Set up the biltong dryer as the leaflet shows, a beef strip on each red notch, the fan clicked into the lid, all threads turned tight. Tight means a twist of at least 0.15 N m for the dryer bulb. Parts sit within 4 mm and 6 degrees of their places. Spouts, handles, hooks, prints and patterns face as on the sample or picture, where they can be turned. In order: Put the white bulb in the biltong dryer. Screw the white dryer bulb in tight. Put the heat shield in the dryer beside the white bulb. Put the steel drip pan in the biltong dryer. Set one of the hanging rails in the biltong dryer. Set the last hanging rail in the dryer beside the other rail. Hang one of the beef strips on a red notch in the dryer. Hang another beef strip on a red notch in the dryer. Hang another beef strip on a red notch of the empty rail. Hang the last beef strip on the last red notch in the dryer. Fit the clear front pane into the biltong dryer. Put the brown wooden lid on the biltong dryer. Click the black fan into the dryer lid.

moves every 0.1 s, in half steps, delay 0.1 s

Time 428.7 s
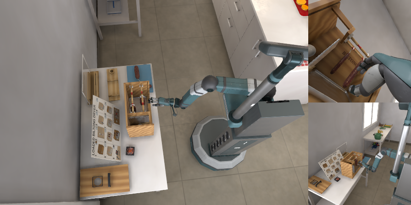C566 R500883416415553503448415512047t515516624i521578625m505578626e588795411

R500508514415498509500
R498508513415496509500
R500512512416496512500
R498512513416496512500
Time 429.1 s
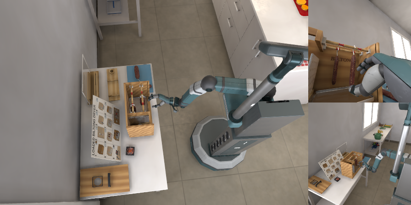C566 R500885418412535468453440565047t515516624i521578625m505578626e588802415

R500514512416496512500
R500514512419496511500
R501512510430496509500
R500508507442496508500
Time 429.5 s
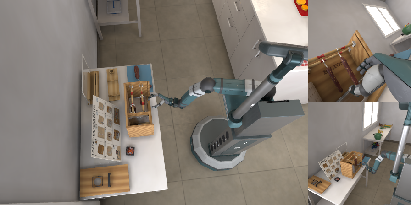C566 R500887419412508454453477585047t515516624i521578625m505578626e589808415

R499506504461498505500
R499504504476498503500
R501502503489500502500
hold
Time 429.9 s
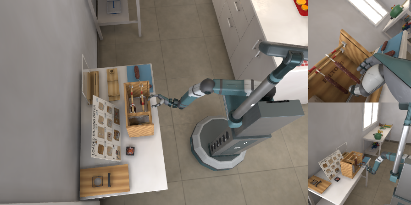C566 R500887420413492452452499588047t515516624i521578625m505578626e589812415

R502500501500500500500
hold
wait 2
R513500516500502500500t500505500i500495500m499494500
R528500533500506500500
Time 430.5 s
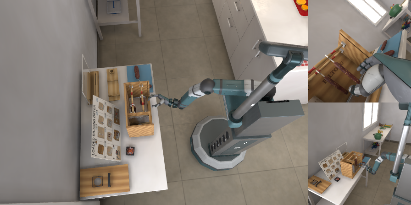C566 R501887421412492453453499588046t515516624i521577625m504577626e589812416

R546498557500510500500i500495500
R561498574500514500500t500501500i500499500m500499499
R573500589500518500500t500506499i500497499m500498499
R579500595499520502500t500501500i500499500m500499500
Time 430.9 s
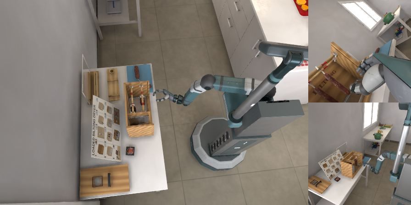C566 R511887434409492460460499592037t515520624i521573625m504572625e590809422

R580500596499520502500t500506499i500496500m500498500
R580500596500522500500t500498500i500502500m500501500
R580500596500522500500t500499500i500501500
R579500595499522502500i500501500
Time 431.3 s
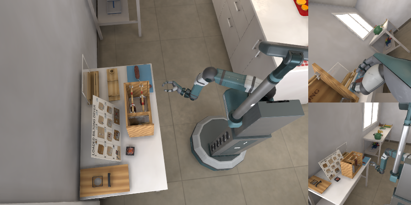C566 R530887457403492477477499597034t515523624i521572625m504572625e595806437

R579500598499524502500
R579500598499524502500
R580500596500524500500
R580502596500524500500
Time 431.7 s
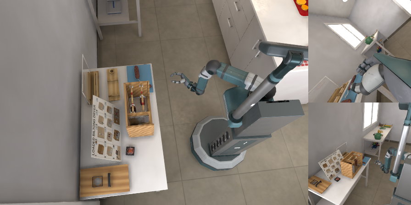C566 R546887478401492494494500600035t515522624i521572625m504572625e602806450

R580502596500526500500
R582500597499526502500
R582500597499526502500
R579500598500526500500
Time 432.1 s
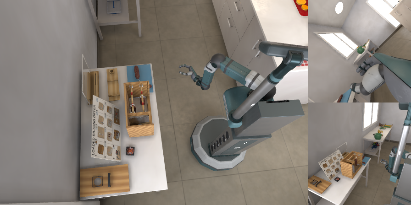C566 R561887496401491510510500599035t515522624i521572625m504572625e609806460

R579500598500524500500
R580500596500524500500
R580500596500524500500
R582500597500524500500
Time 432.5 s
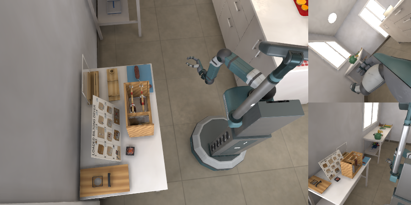C566 R580888520405491530530500595035t515522624i521572625m504572625e623807472

R582500597500524500500
R580500596500522500500
R582500597499522502500
R580500596499522502500
